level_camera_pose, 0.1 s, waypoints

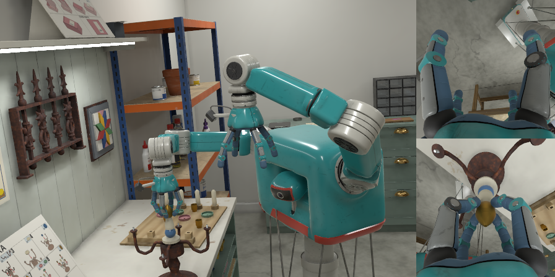R -177 525 1446, 0 100 0, 24 0 97, 27, tips 0 -20 123, 20 0 123, 0 21 123, -20 0 123. L 72 284 1116, 0 100 0, -40 0 92, 126, tips 0 73 123, 73 0 123, 0 -73 123, -73 0 123. Base. Camera 774, -2 20 98, 100 9 0
R456631612500600500524500597027t500500500i500500500m500500500r500500500 L518571529500600500460500592126t500500500i500500500m500500500r500500500 B500500500

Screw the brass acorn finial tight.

R456631611500600500524500597010t500512495i483500492m500482492r519500491 B500500499
